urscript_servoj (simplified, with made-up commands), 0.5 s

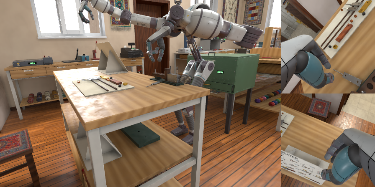R joints 132 35 -70 41 -91 110 -169, 853 -382 1299, -51 19 -84, 86 11 -50, 30, tips 21 33 153, 30 83 154, 6 83 154. L joints 39 68 -2 116 57 -74 11, 656 494 966, 4 17 -99, -98 20 0, 4, tips 21 -41 153, 24 -76 154, 9 -54 93. Torso joints 429. Camera 1109 1272 1034, -39 -88 -29, -91 42 -4
right: servoj([2.3113, 0.6095, -1.2256, 0.7182, -1.5908, 1.9120, -2.9459])
right: rq_move(192)
right: set_thumb([0.021, 0.033, 0.153])
right: set_index([0.030, 0.083, 0.154])
right: set_middle([0.006, 0.083, 0.154])
left: servoj([0.6868, 1.1938, -0.0382, 2.0249, 0.9979, -1.2836, 0.1997])
left: rq_move(247)
left: set_thumb([0.021, -0.041, 0.153])
left: set_index([0.024, -0.076, 0.154])
left: set_middle([0.009, -0.054, 0.093])
set_torso([0.429])

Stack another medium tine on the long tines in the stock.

left: servoj([0.6882, 1.1933, -0.0393, 2.0242, 0.9984, -1.2840, 0.1989])
left: rq_move(166)
left: set_thumb([0.021, -0.012, 0.156])
left: set_index([0.022, -0.106, 0.157])
left: set_middle([0.008, -0.054, 0.092])
